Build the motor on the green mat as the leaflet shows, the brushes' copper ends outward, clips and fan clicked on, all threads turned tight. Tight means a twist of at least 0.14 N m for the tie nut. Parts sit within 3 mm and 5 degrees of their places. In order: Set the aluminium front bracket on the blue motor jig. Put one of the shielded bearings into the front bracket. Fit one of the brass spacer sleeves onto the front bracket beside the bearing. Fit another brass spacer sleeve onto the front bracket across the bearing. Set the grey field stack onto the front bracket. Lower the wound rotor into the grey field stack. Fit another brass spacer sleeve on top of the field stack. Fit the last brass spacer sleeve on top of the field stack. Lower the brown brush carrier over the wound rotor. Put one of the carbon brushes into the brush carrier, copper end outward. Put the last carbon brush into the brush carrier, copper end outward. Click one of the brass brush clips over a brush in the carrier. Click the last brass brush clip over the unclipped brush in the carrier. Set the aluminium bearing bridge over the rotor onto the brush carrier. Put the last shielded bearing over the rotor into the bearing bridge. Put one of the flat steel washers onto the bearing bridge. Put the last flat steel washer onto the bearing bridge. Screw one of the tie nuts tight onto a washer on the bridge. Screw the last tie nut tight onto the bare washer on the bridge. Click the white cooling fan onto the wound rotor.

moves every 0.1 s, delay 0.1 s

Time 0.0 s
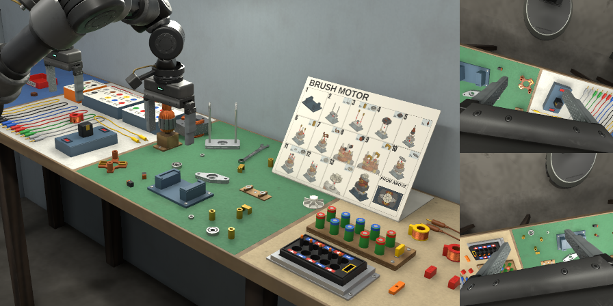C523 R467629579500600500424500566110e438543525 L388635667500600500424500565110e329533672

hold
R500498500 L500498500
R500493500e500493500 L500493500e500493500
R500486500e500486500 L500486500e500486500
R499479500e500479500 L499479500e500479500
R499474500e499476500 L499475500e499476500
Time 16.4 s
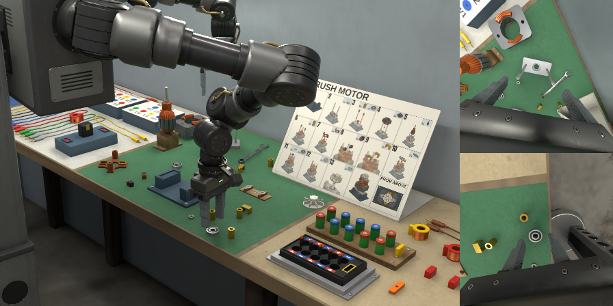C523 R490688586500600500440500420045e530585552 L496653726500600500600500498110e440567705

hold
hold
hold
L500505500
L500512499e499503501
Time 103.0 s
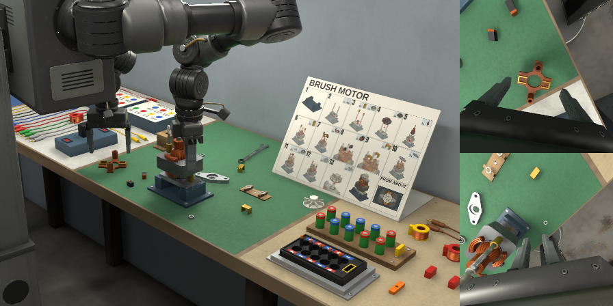C523 R477665612501600500527499404025e525565591 L413684683501600500400501501098e401587737

R516520454500468500500e514527439
R512517456500471500500e510525439
R508511465500477500500e505518451
R504507473500483500500e501510466
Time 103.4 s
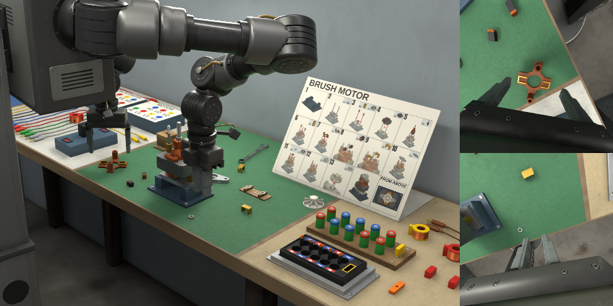C523 R485674593500600500566500424025e531575567 L413684683501600500400501501098e401587737

R502503484500490500500e500503481
R501500492500495500500e500500489
Re499501496
hold
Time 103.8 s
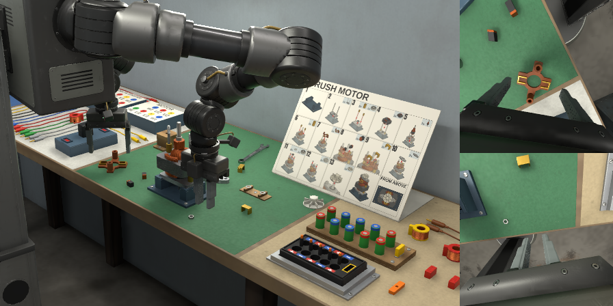C523 R486676585500600500577500436025e532578557 L412684683501600500400501501098e401587737

R500500499 L500500500
hold
hold
L502506504
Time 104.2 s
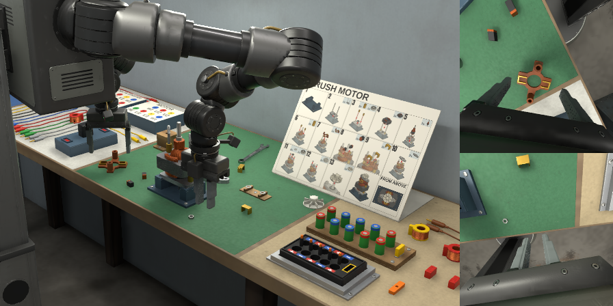C523 R486676585500600500577500437025e532578556 L413684683501600500400501501098e401587737

L504512507
L503520506
L501523503
L500522501
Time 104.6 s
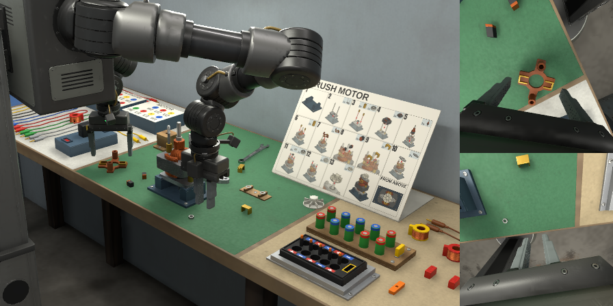C523 R486676585500600500577500437025e532578556 L414688685501600500400501501098e398589738

L500518500
L500510500
L500504500
hold
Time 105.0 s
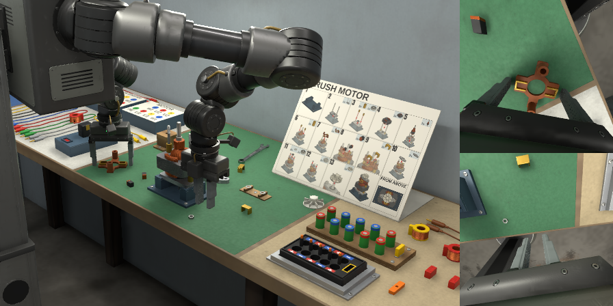C523 R486675585500600500577500437025e532578556 L414695685501600500400501501098e396595737

L500500499500501500482
hold
hold
hold
